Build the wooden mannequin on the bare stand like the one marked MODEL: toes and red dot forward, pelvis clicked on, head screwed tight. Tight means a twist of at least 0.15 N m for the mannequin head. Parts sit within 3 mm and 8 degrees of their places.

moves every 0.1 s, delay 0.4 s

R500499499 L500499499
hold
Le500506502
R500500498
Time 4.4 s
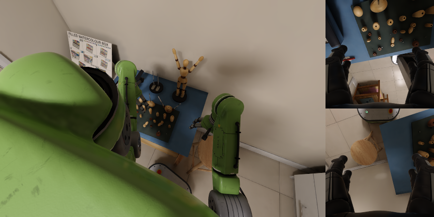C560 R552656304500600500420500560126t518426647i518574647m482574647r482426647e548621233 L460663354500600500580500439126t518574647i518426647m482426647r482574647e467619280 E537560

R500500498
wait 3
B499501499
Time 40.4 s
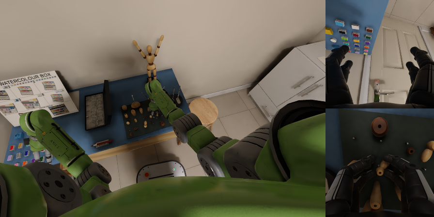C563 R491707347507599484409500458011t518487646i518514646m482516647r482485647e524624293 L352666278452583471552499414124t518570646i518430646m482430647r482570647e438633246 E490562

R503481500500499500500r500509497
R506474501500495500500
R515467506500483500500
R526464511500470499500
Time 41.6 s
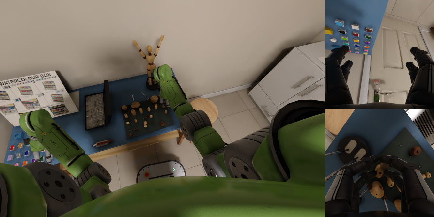C563 R510687361515599494461500408000t518491644i518507643m482516646r482485646e530616293 L352666278452583471552499414124t518570646i518430646m482430647r482570647e437633246 E490562

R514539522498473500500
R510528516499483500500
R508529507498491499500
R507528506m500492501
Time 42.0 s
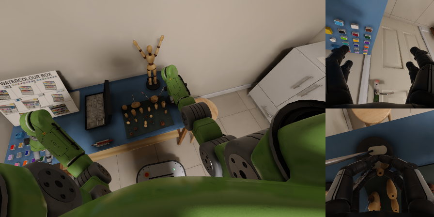C562 R520698377517598504517501401000t518491644i518507643m482517647r482487645e531615304 L352667279452583471552500414124t518570646i518430646m482430647r482570647e438633248 E490562

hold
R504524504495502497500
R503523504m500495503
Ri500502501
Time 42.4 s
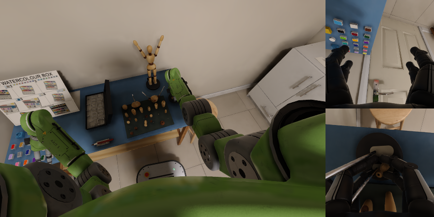C562 R522703384513599511539505408000t518491644i518506643m482513641r482484646e532616311 L352666280452583472552500414124t518570646i518430646m482430647r482570647e438633251 E490562

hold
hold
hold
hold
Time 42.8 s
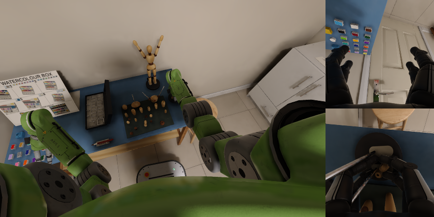C562 R522704384512598513539507408000t518491644i518505642m482512640r482483647e533617309 L352666280452583471552500414124t518570646i518430646m482430647r482570647e437633251 E490562

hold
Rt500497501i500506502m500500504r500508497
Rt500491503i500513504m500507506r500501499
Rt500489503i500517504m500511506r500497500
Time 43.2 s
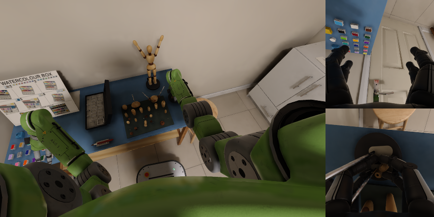C562 R522704385511598513539508408000t518490644i518505642m482511640r482482647e533617308 L352666280452583471552500414124t518570646i518430646m482430647r482570647e437633250 E490562

Rt500491502i500518504m500512507r500497500
Ri500517504m500515508r500497500
Ri500518504m500518509
Ri500519505m500521510r500499500
R503519498492501495500i500521505m500523510
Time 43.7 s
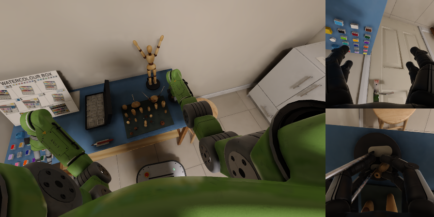C562 R522704385511598514539508408010t518483646i518509643m482510640r482480647e533617308 L352666280452583471552500414124t518570646i518430646m482430647r482570647e437633250 E490562

R503513497492497495500i500522506m500526511r500501500
R503506497492491495500i500524506m500528511
R502501498492480495500i500524506m500532511
R502498497493470495500i500523504m500533508
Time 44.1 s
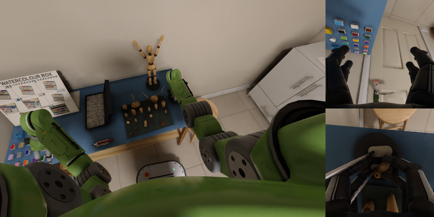C562 R522704385511598514539508408018t518478647i518513643m482511640r482477647e533617307 L352666280452583471552500414124t518570646i518430646m482430647r482570647e437633249 E490562

R502496496494463496500m500533506
R501494497494460497500m500531504
R498492501495458498500i500501500m500525502
R495494504497458498500i500487499m500509500
